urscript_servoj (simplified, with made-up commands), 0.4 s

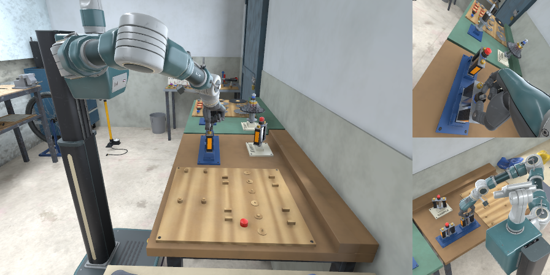R joints 101 39 -118 112 98 -32 -13, 456 7 114, 0 -1 -100, 20 98 -1, 8, tips 18 30 106, 18 63 108, 6 43 70, -9 41 62, -21 39 56. Torso joints 737. Base. Camera 499 -869 440, -6 92 -38, 100 7 1
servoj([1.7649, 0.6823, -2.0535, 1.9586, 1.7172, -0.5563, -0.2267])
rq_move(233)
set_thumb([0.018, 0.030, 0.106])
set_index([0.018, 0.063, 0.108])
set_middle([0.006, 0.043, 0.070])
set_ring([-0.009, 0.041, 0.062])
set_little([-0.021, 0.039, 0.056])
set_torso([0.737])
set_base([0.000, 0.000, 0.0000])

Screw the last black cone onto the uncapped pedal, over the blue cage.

servoj([1.8229, 0.6718, -2.1253, 2.1106, 1.0447, -0.6067, 0.7946])
rq_move(255)
set_thumb([0.018, 0.038, 0.103])
set_index([0.019, 0.053, 0.104])
set_middle([0.006, 0.043, 0.065])
set_ring([-0.010, 0.041, 0.058])
set_little([-0.021, 0.039, 0.053])
set_base([0.000, 0.000, -0.0001])
